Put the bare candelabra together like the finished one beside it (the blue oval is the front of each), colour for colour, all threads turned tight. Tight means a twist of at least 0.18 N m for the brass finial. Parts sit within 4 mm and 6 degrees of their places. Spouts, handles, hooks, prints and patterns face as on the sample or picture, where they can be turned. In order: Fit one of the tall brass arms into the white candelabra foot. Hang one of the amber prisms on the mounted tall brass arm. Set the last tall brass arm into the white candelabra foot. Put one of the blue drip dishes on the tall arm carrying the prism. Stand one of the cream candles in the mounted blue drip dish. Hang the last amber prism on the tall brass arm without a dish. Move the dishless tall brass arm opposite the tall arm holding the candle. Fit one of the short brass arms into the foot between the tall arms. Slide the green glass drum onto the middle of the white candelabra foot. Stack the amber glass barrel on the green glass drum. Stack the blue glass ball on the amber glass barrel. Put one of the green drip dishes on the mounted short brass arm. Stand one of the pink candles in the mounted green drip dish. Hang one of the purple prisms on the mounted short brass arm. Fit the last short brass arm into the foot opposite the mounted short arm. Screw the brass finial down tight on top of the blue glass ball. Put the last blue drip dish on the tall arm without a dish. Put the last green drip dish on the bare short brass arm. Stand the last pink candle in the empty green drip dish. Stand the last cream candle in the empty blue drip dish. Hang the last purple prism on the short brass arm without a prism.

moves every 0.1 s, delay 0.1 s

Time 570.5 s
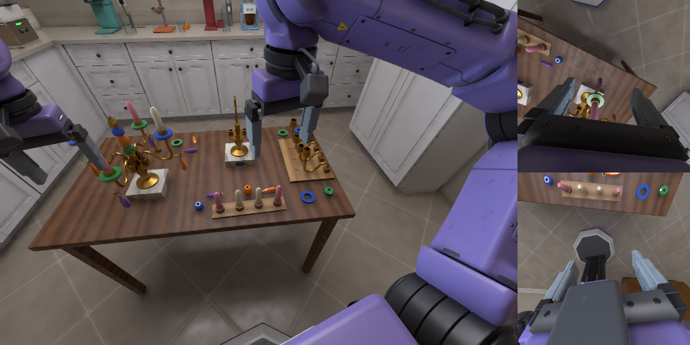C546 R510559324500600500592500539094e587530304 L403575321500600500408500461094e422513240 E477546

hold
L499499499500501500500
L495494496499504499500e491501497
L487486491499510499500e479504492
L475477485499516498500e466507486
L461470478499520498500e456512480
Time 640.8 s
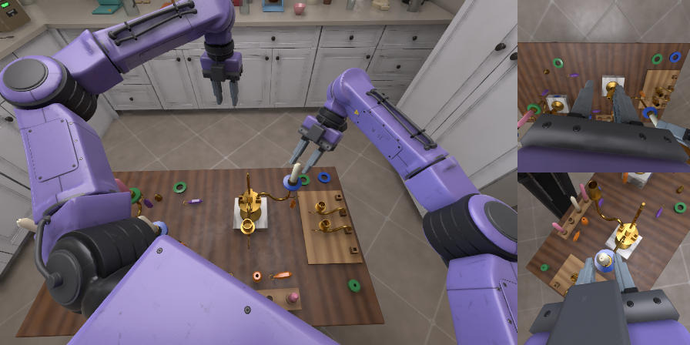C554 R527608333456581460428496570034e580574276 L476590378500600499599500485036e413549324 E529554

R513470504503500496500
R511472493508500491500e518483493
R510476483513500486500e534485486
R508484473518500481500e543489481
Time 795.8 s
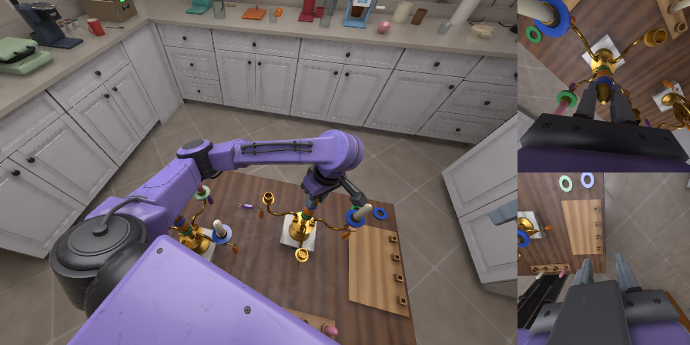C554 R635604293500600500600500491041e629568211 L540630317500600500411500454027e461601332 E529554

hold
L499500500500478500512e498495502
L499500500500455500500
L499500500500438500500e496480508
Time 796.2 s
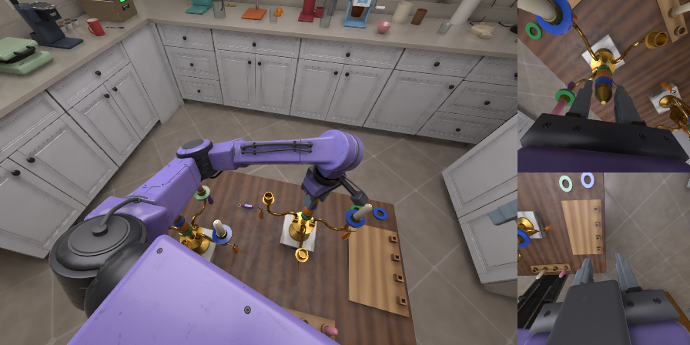C554 R635604293500600500600500491041e629568211 L539630317500600500417500444039e460600332 E529554

L500500500500433500500
L500500500500432500500e497480507
L500500500500431499500
L500500500500431499500
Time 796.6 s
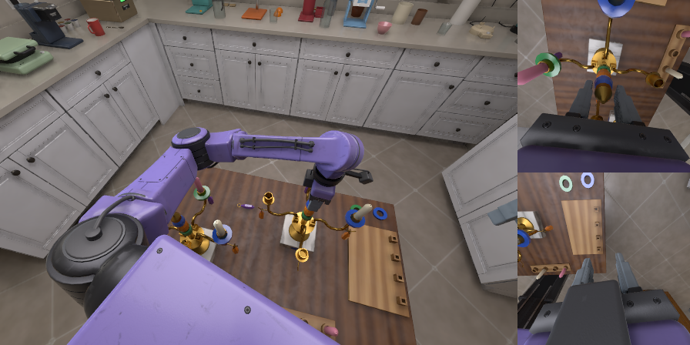C554 R635604293500600500600500491041e629568211 L539630317500600500481500402039e459593335 E529554

L500500500500431499500e498478505
L500499500499431500500
L500499500499431500500e500481503
L500500500499431500500
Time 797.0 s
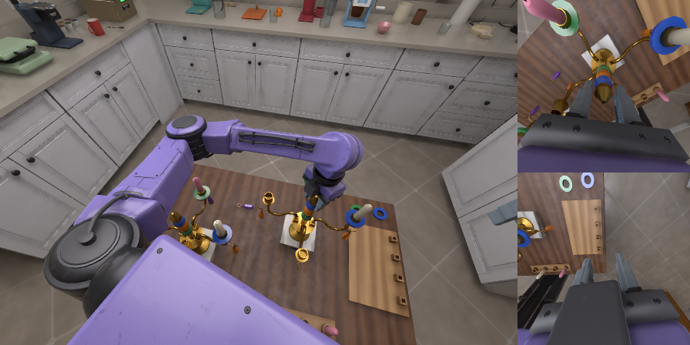C554 R635604293500600500600500491041e629568211 L540631317500600500558500419039e458586336 E529554

L500500500500432500500e500481502
L499500500500432500500
L499500500500432500500e498478502
L499500500500431500500
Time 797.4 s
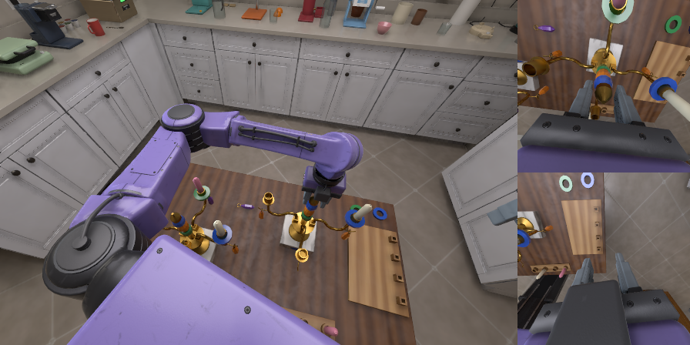C554 R635605293500600500600500491041e629568211 L540631317500600500599500485039e458579337 E529554

L500499500500431500500e501478500
L500499500500431500500
L500499500499431499500e500480499
L500500500499431499500e502480498
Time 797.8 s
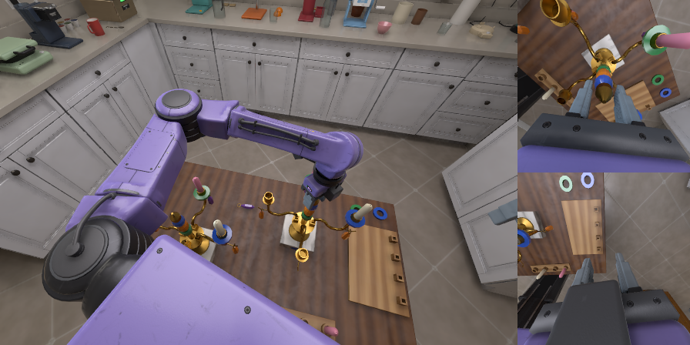C554 R635604293500600500600500491041e629568211 L539630317500600500579500562039e458570337 E529554

L500500500499431500500e501481498
L500500500500432500500
L500500500500432500500e504478496
L500499499500432500500
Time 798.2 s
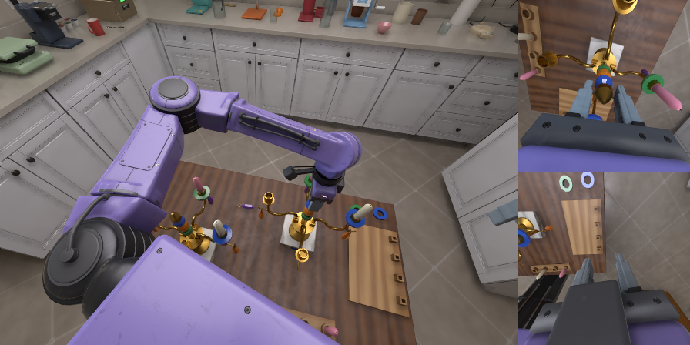C554 R635604293500600500600500491041e629568211 L540630317500600500510500600039e459563337 E529554

L500500499499431500500e503478495
L500499500499431500500e503478494
L500500501500431500500
L500500500500431500500e504476492
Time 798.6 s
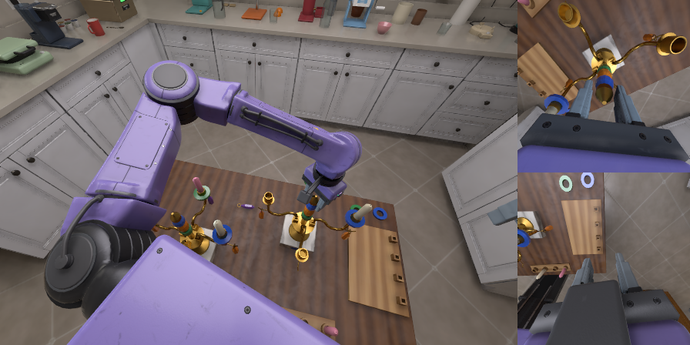C554 R635604293500600500600500491041e629568211 L540630317500600500435500576039e460555335 E529554

L500499500500431500500
L499499499500431499500e505476490
L499500500500434499500
L499500500500447499500e504483492
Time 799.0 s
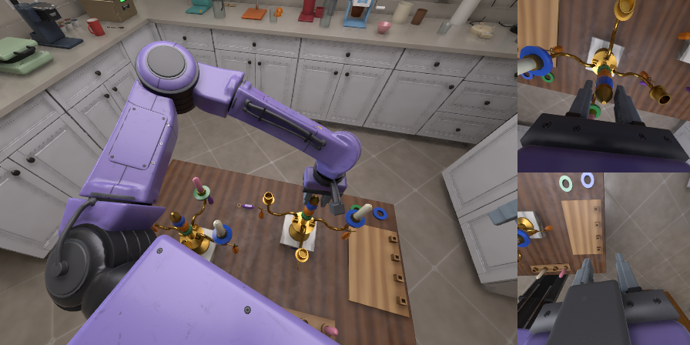C554 R635604293500600500600500491041e629568211 L540630317500600500400500505039e462547332 E529554

L500500501500467500462
L500500500500503500500
L500500500500536500500e496515507
L500500500500559500500
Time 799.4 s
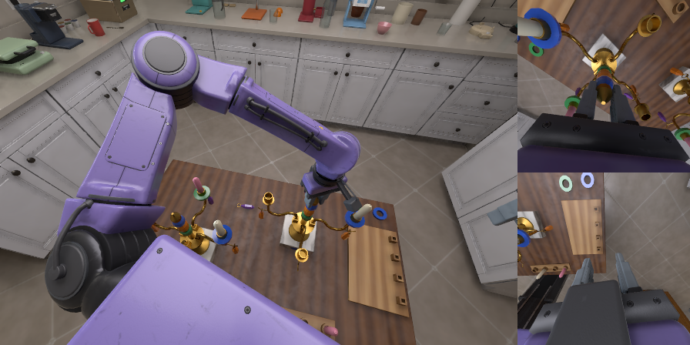C554 R635605293500600500600500491041e629568211 L539631317500600501403501477026e463542330 E529554

L500500500500568500500e493527512
L500500500500571500500e494527511
L500500500500570500500e495528510
L500500500500570500500
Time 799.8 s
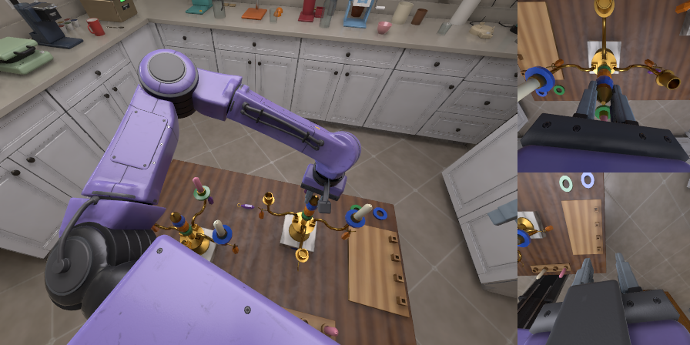C554 R635604293500600500600500491041e629568211 L540631317501600500414500552026e461550333 E529554

L500500500501570500500e496525507
L500500500501570500500
L500500500501570500500e496527506
L500500500501570500500
